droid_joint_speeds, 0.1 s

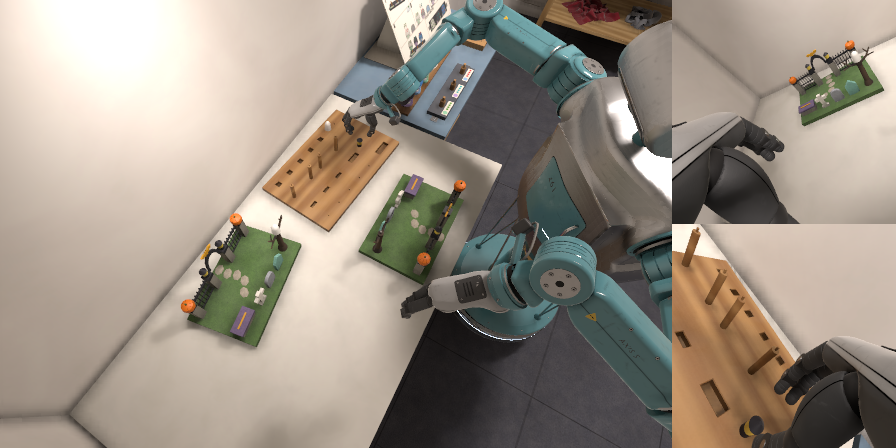R joints 116 59 -115 101 58 -61 75, 603 -357 87, 0 0 -100, 94 -35 0, 44, tips 15 17 125, 21 76 126, 4 76 125. L joints 136 55 -95 106 86 -83 51, 548 256 323, 0 0 -100, -100 0 0, 96, tips 15 12 123, 21 -106 124, 4 -106 125. Torso joints 205. Base. Camera 729 392 941, -2 -45 -89, -100 9 -2

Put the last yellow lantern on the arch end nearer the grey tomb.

[-0.10, 0.00, -0.01, -0.01, -0.10, 0.06, 0.07, 0.54, 0.000, 0.000, 0.000, 0.000, 0.000, 0.000, 0.000, 0.000, 0.000, 0.00, 0.00, 0.00, 0.00, 0.00, 0.00, 0.00, 0.00, 0.000, 0.000, 0.000, 0.000, 0.000, 0.000, 0.000, 0.000, 0.000, -0.001, 0.000, 0.000, 0.00]
